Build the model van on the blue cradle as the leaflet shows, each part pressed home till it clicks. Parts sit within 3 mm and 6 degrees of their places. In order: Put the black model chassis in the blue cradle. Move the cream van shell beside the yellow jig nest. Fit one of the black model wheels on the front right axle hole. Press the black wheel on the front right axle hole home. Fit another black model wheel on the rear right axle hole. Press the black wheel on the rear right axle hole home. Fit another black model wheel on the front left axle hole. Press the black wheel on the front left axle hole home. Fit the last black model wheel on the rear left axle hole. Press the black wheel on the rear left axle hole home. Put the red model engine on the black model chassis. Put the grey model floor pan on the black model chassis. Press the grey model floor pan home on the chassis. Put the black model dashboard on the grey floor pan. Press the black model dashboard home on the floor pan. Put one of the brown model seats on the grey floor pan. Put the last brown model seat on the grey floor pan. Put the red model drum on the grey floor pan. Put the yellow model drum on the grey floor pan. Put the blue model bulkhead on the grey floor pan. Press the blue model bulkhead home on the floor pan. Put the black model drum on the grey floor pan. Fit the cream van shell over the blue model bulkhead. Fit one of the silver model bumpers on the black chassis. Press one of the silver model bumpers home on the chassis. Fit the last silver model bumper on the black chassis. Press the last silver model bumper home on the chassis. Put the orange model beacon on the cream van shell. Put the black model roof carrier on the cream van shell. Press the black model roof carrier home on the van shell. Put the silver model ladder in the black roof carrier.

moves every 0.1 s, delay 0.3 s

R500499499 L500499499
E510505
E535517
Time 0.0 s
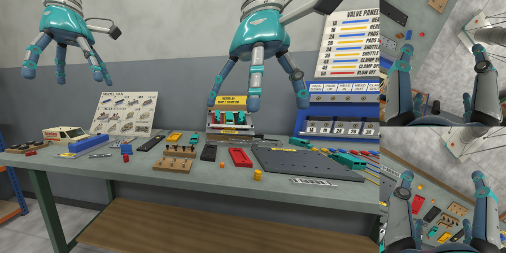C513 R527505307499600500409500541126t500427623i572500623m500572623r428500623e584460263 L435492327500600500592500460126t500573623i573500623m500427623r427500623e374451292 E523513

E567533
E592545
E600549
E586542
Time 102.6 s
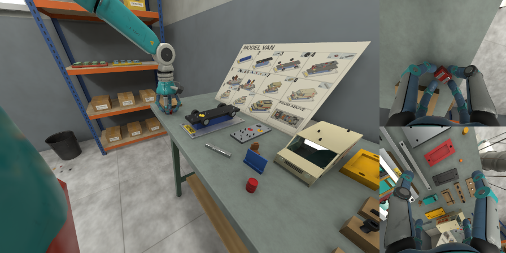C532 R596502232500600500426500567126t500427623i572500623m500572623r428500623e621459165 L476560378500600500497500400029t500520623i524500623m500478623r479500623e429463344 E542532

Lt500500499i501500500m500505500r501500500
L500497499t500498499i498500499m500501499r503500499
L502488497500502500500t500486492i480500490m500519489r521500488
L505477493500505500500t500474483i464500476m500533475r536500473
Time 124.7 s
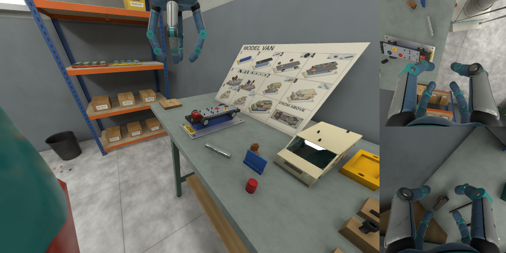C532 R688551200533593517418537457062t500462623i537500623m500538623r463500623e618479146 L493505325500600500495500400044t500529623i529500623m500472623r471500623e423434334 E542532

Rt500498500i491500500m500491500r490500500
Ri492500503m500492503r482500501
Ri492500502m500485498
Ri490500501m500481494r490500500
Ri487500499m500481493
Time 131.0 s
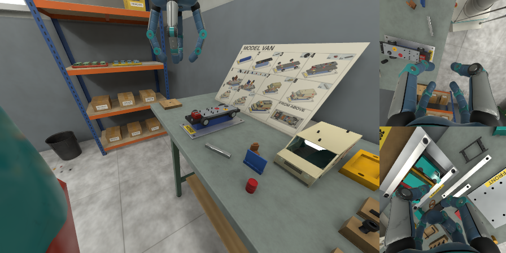C532 R640515217533593518418538457010t500460623i504500618m500483579r449500625e612459136 L493505325500600500495500400044t500529623i529500623m500472623r471500623e423434334 E542532

B486500511
B477500520
L496497496 B468500528
B459500537
R499498500 B452500545
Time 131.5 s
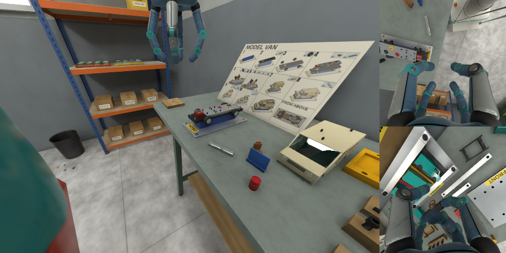C532 R640515217533593518418537456010t500460623i504500618m500483579r449500625e611459135 L493505325500600500495500400044t500529623i529500623m500472623r471500623e423434333 E542532

L498499499 B445500551
Re499496500 B439500558
B435501565
R499498500 L499498499 B433500571
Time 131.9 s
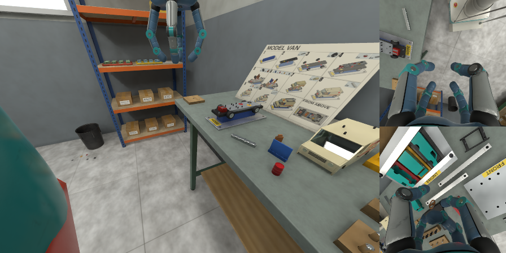C532 R640515217533593518418537456010t500460623i504500618m500483579r449500625e612459136 L493505325500600500495500400044t500529623i529500623m500472623r471500623e423434333 E542532

L500498500 B432500578
B432499580
B434499581
B437500578
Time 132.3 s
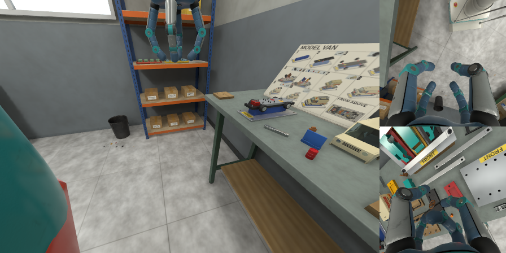C532 R640514217533593518418538456010t500460623i504500618m500483579r449500625e612458136 L492505325500600500495500400044t500529623i529500623m500472623r471500623e423434334 E542532

B441500575
B447500572
B454500564
R501500500 B462500557
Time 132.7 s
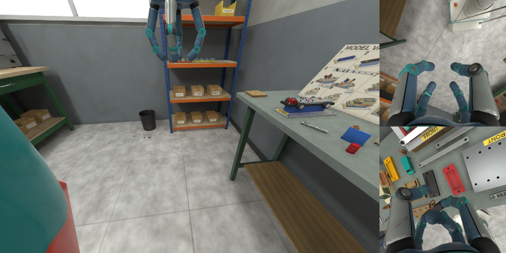C532 R640514217533593518418538457010t500460623i504500618m500483579r449500625e612458136 L492505325500600500495500400044t500529623i529500623m500472623r471500623e423434334 E542532

R501500500 B471501549
B480501540
L502500501 B489501529
R501500500 B501502521
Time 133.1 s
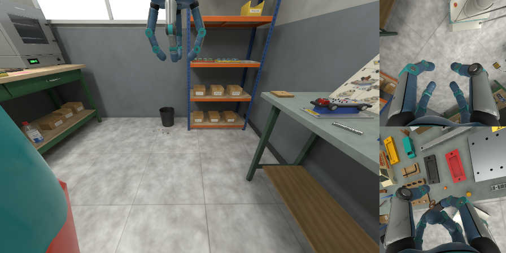C532 R640514217533593518418538457010t500460623i504500618m500483579r449500625e612458137 L492505325500600500495500400044t500529623i529500623m500472623r471500623e423434334 E542532

L502499501 B513502518
B525502516
R501499500 L502500502 B536501515
R501499499 B546501518
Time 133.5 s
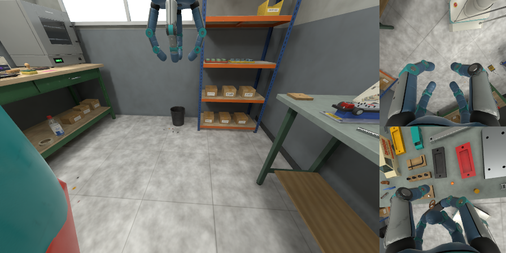C532 R640514217533593518418538457010t500460623i504500618m500483579r449500625e612458137 L493505325500600500495500400044t500529623i529500623m500472623r471500623e423434334 E542532

R501500501 B554502526
B560502531
B563502533
L499499499 B564502533
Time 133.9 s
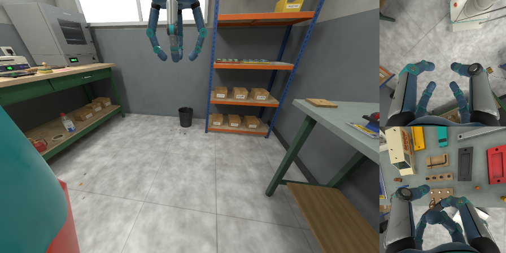C532 R640514217533593518418538457010t500460623i504500618m500483579r449500625e612457136 L493505325500600500495500400044t500529623i529500623m500472623r471500623e423434334 E542532

B561503529
B557504525
B550504517
R499498498 L500498499 B540505507
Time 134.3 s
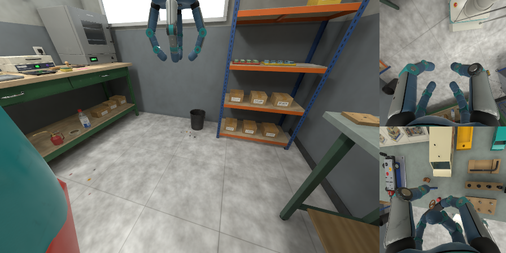C532 R640515217533593518418537456010t500460623i504500618m500483579r449500625e611457136 L493505325500600500495500400044t500529623i529500623m500472623r471500623e423434334 E542532

B529506499
B517506490
hold
hold
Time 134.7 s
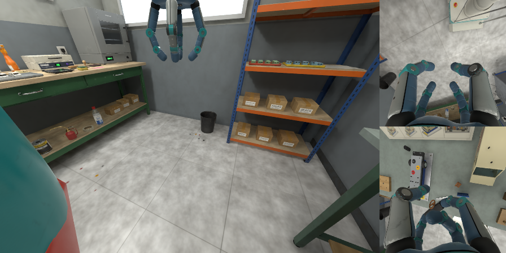C532 R640515216533593517418537456010t500460623i504500618m500483579r449500625e611457135 L493505325500600500495500400044t500529623i529500623m500472623r471500623e422433333 E542532

hold
hold
hold
hold
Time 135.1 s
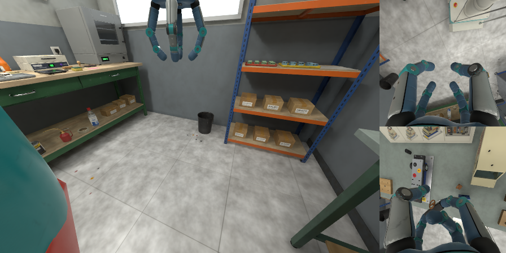C532 R640514216533593518418538457010t500460623i504500618m500483579r449500625e611457136 L493504325500600500495500400044t500529623i529500623m500472623r471500623e423434334 E542532

hold
hold
hold
hold
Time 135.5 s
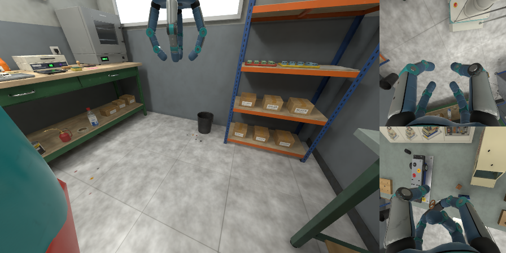C532 R640514217533593518418537456010t500460623i504500618m500483579r449500625e611457136 L493505325500600500495500400044t500529623i529500623m500472623r471500623e423434334 E542532

R501505511500505500500 B500500500
R503511523501510501500
R505516534502517502500
R506518537502523501500
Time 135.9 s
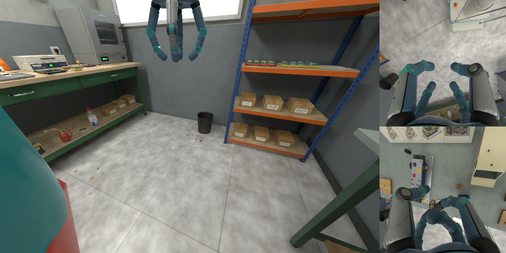C532 R640515218534593517417538459010t500460623i504500618m500483579r449500625e613459138 L493504325500600500495500400044t500529623i529500623m500472623r471500623e423434334 E542532

R505520540503528501500
R505522542504530500500
R505524542504529499500
R505523538503526499500
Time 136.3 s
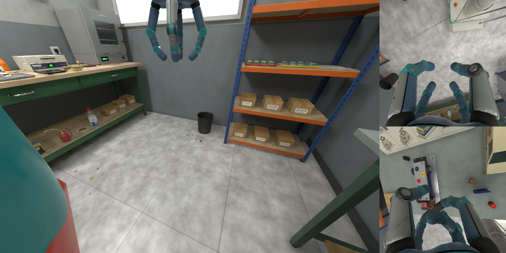C532 R643524234535593509407536489010t500460623i504500618m500483579r449500625e621471157 L493505325500600500495500400044t500529623i529500623m500472623r471500623e423434334 E542532

R504521530503521499500
R503520523502515498500
R502519513501508498500
R500517506
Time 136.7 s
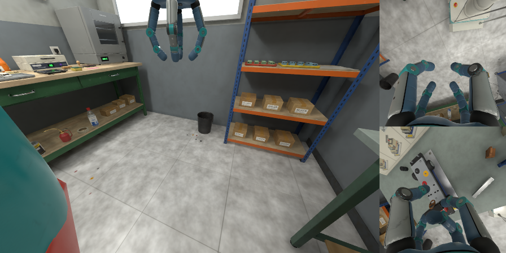C532 R645534250538593499411536527010t500460623i504500618m500483579r449500625e622482178 L493505325500600500495500400044t500529623i529500623m500472623r471500623e423433333 E542532

R499510501
hold
hold
hold
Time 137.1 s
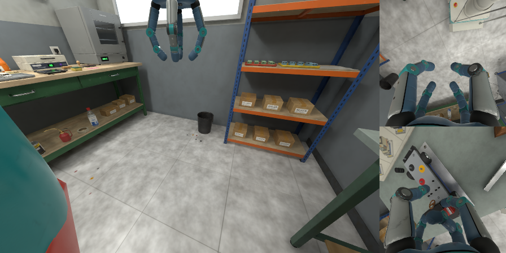C532 R646542254539592496414538534010t500460623i504500618m500483579r449500625e621486184 L493505325500600500495500400044t500529623i529500623m500472623r471500623e423433333 E542532

E498500
E485500
E461500
E430500
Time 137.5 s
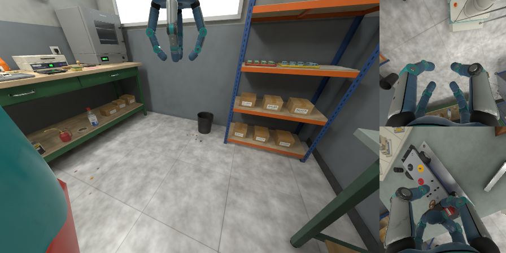C532 R646542254539592497414538533010t500460623i504500618m500483579r449500625e621486184 L493505325500600500495500400044t500529623i529500623m500472623r471500623e423433333 E541532

E399500
E373500
E354500
E344500
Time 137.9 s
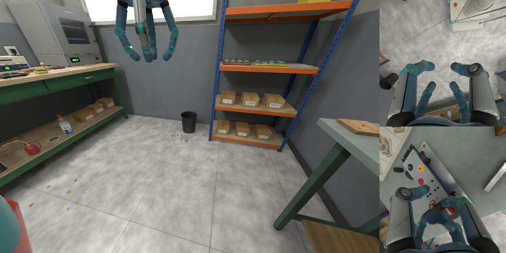C532 R634542290538592506408538511010t500460623i504500618m500483579r449500625e628486215 L469505320500600500520500402044t500529623i529500623m500472623r471500623e399433311 E527532

E344500
E354500
E374500
E401500
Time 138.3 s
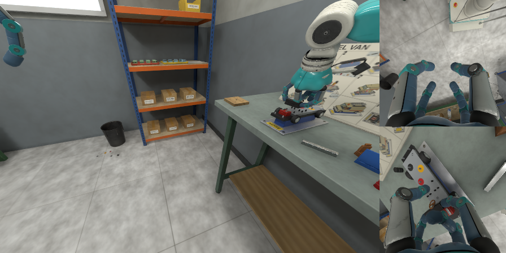C532 R568542359527592528420538453010t500460623i504500618m500483579r449500625e608486296 L418505283500600500575500434044t500529623i529500623m500472623r471500623e368433234 E490532

E434500
hold
hold
hold
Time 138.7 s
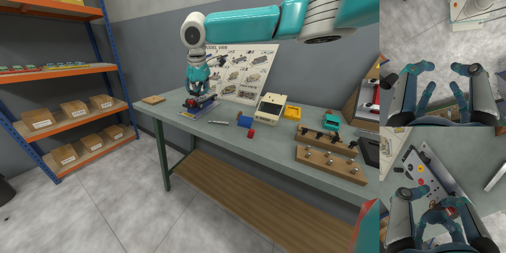C532 R500542376511592538451538421010t500460623i504500618m500483579r449500625e564486339 L401505240500600500597500476044t500529623i529500623m500472623r471500623e379433173 E462532

hold
hold
hold
hold
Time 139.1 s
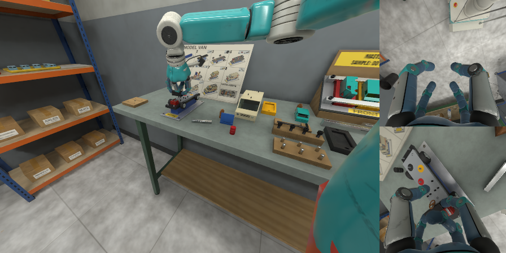C532 R492542376509592538455538419010t500460623i504500618m500483579r449500625e558486342 L400505235500600500598500481044t500529623i529500623m500472623r471500623e382433167 E460532

R501500499501500501500
R501501499501500502500
R502502499502500502500
R502502498502500502500
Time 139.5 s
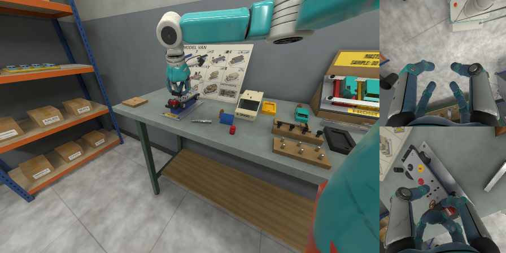C532 R492542376508592539455538419010t500460623i504500618m500483579r449500625e558486342 L400505235500600500598500481044t500529623i529500623m500472623r471500623e382433167 E459532

R501502498
R501503500
R501503500
R501503500
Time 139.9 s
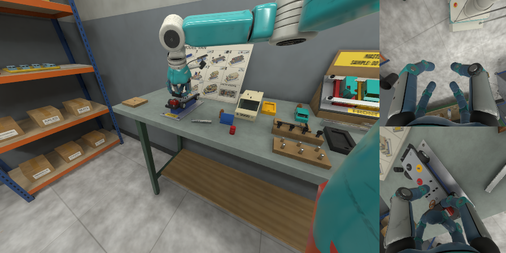C532 R492543376506591540454538420010t500460623i504500618m500483579r449500625e560487342 L400505235500600500598500481044t500529623i529500623m500472623r471500623e382433167 E459532

R500502499
R500502499
R501502499
R501502500
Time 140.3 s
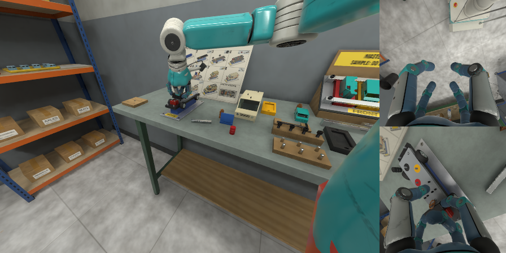C532 R492545376506591540454538420010t500460623i504500618m500483579r449500625e560488341 L400505235500600500598500481044t500529623i529500623m500472623r471500623e382433167 E459532

R501502500
R500502499
hold
hold
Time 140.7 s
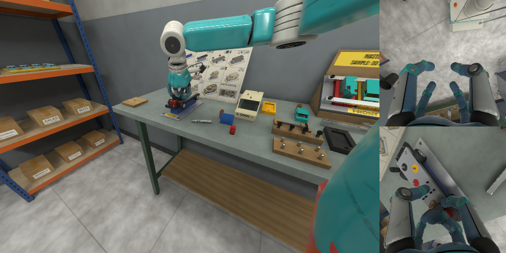C532 R492547376506591540454538420010t500460623i504500618m500483579r449500625e560489341 L400505235500600500598500481044t500529623i529500623m500472623r471500623e382433167 E459532

Ri503500501r495500500
Ri509500500r488500499
Rr487500498
Ri509500500r489500498
Ri510500504r496500499
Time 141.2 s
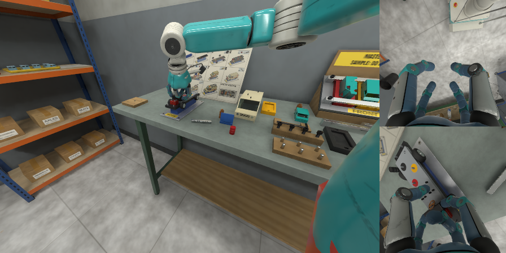C532 R492547376506591540454538420010t500460623i506500618m500483579r444500625e560489341 L400505235500600500598500481044t500529623i529500623m500472623r471500623e382433167 E459532

Ri506500505r501500500
Ri502500503
Ri499500502
hold
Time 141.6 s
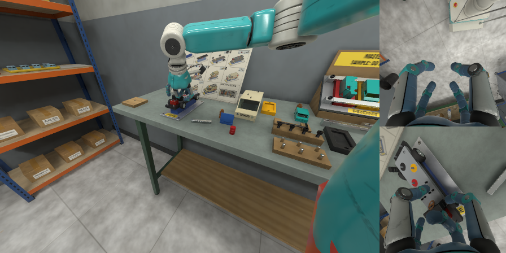C532 R492547376506591540454538420010t500460623i518500621m500483579r435500623e560489341 L400505235500600500598500481044t500529623i529500623m500472623r471500623e382433167 E459532

hold
R501491500
R500484500
R499482500
R496485501
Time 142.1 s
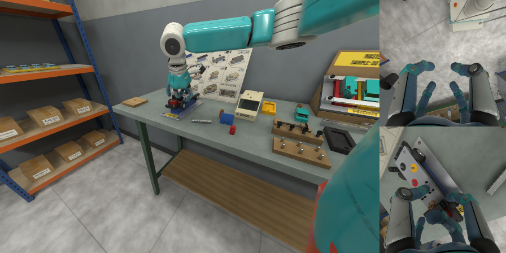C532 R492546376506591540454538420010t500460623i517500623m500483579r437500623e560489341 L400505235500600500598500481044t500529623i529500623m500472623r471500623e382433167 E459532

R489491505
R482497509
R481499509
R486500506
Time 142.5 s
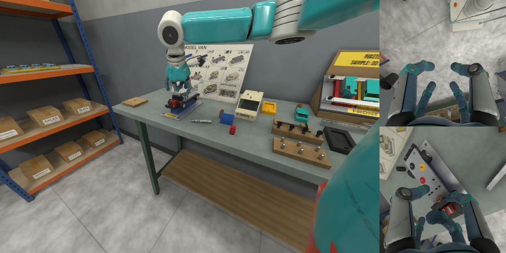C532 R490541377506591540454538420010t500460623i517500623m500483579r437500623e557486342 L400505235500600500598500481044t500529623i529500623m500472623r471500623e382434167 E459532

R493503503
R499506500
R501508499
R500509499i501500501
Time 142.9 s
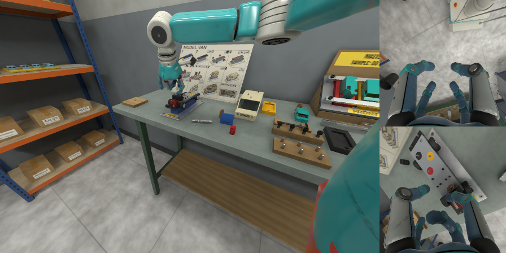C532 R483542380506591540454538420010t500460623i517500623m500483579r437500623e550487341 L400505235500600500598500481044t500529623i529500623m500472623r471500623e382433167 E459532

R500511500i504500504
R500512500i506500504
R500511500500500500500i509500505
R500508500i514500506
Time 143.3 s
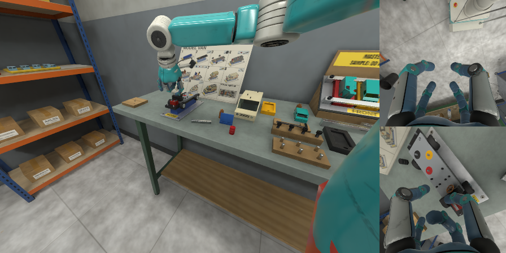C532 R483543381506591541454539420010t500460623i511500620m500483579r437500623e550488341 L400505235500600500598500481044t500529623i529500623m500472623r471500623e382434167 E459532

R500500499i518500507
R501492499i519500507
R501490499i519500507
R502491499i517500505
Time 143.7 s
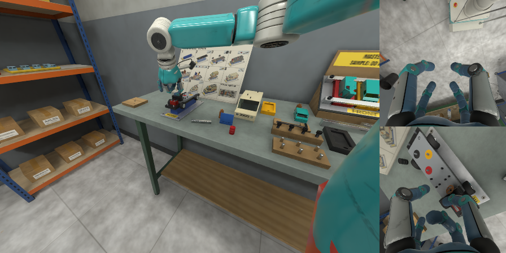C532 R483543381506591541454539420010t500460623i510500619m500483579r437500623e550488341 L400505235500600500598500481044t500529623i529500623m500472623r471500623e382434167 E459532

R501494499i508500503
Ri495500500
Ri488500498
Ri487500496
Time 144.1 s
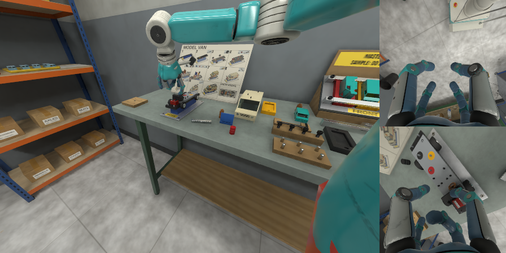C532 R483540380506591541454539420010t500460623i530500626m500483579r437500623e550487341 L400505235500600500598500481044t500529623i529500623m500472623r471500623e382433167 E459532

Ri492500497
hold
R501498499i499500500
R500497500
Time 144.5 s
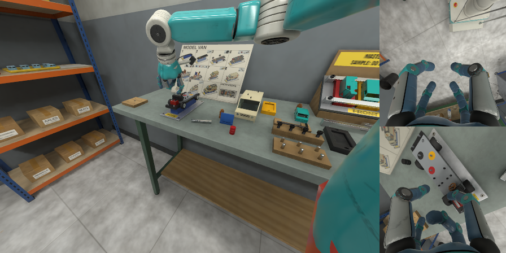C532 R483540380506591541454539420010t500460623i518500623m500483579r437500623e550487341 L400505235500600500598500481044t500529623i529500623m500472623r471500623e382433167 E459532

R500497500
R499497500
R497498500
R496498500
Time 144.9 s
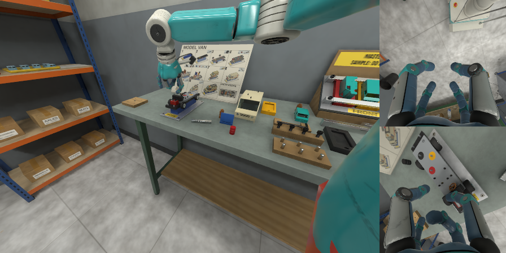C532 R483540380506591541454539420010t500460623i517500623m500483579r437500623e550486341 L400505235500600500598500481044t500529623i529500623m500472623r471500623e382433167 E459532

R496499500
R498501500
R500504500
R501507499
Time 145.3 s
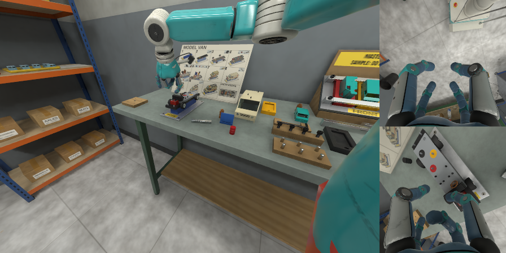C532 R482540381506591541454539420010t500460623i517500623m500483579r437500623e549486341 L400505235500600500598500481044t500529623i529500623m500472623r471500623e382433167 E459532

R501509499
R500509499
R500511499i502500501
R500512500i506500504
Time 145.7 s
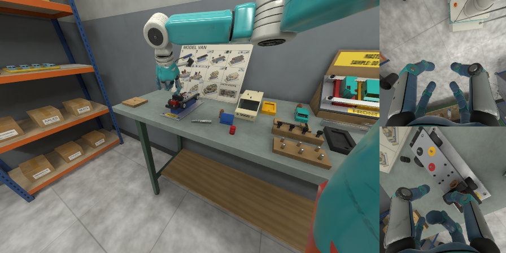C532 R482542381506591541454539420010t500460623i515500622m500483579r437500623e548488341 L400505235500600500598500481044t500529623i529500623m500472623r471500623e382434167 E459532

Ri510500505
R500505499i514500506
R500495499i518500507
R500487499i519500507e502491502
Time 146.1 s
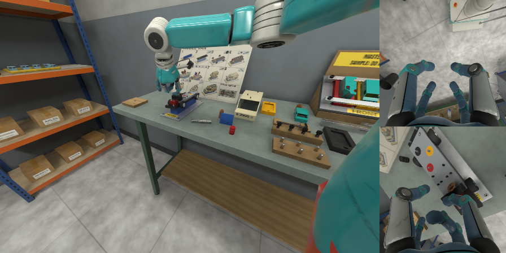C532 R481544381506591542454539421010t500460623i509500619m500483579r437500623e548489341 L400505235500600500598500481044t500529623i529500623m500472623r471500623e382434167 E459532

R501487499i519500506
R501490499i508500503
Ri494500499
R501497500i488500497
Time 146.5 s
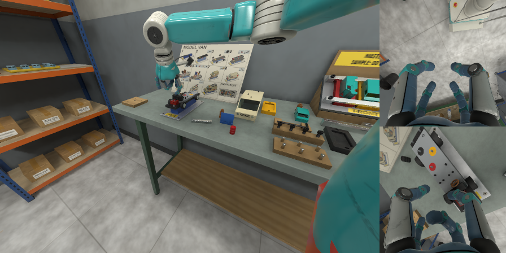C532 R481540381506591541454539420010t500460623i527500626m500483579r437500623e548486341 L400504235500600500598500481044t500529623i529500623m500472623r471500623e382433167 E459532

Ri489500497
Ri493500498
R501501499
R502508498
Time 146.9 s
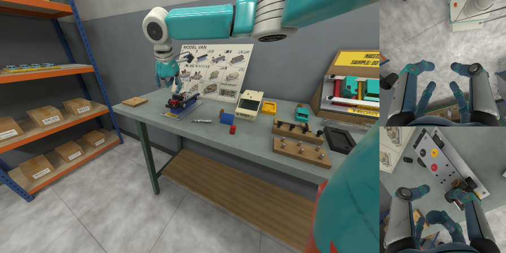C532 R482539381506591541454539420010t500460623i520500624m500483579r437500623e548485341 L400504235500600500598500481044t500529623i529500623m500472623r471500623e382433167 E459532

R503513498
R503513498
R501512499
R500514499i506500503
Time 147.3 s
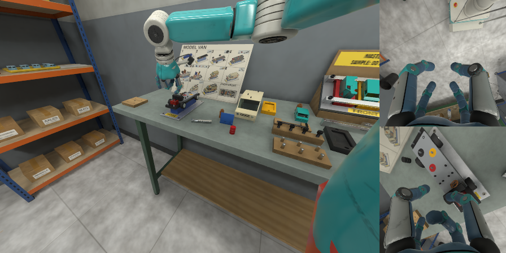C532 R482542381506591541454539420010t500460623i515500623m500483579r437500623e549487341 L400504235500600500598500481044t500529623i529500623m500472623r471500623e382433167 E459532

R499515499i510500505
Ri514500506
R499508500i517500507
R499496499i519500507
